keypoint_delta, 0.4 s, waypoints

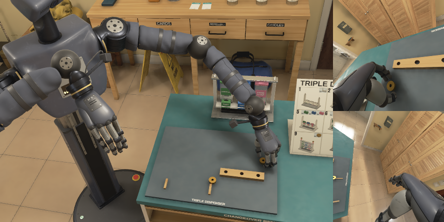R -234 678 624, 0 100 0, 64 0 -77, 96, tips 15 -12 123, 21 106 124, 4 106 125, -13 107 122, -28 104 102. L 246 1094 810, 0 100 0, -40 0 92, 38, tips 15 -20 124, 24 -73 125, 6 -73 125, -10 -40 66, -21 -39 59. Base. Camera 1123, -8 70 71, 99 12 0

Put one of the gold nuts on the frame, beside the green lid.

R500500500 L500504500502501496499500504t500496500i500503500m500504500r500500500l500500500 B500500500
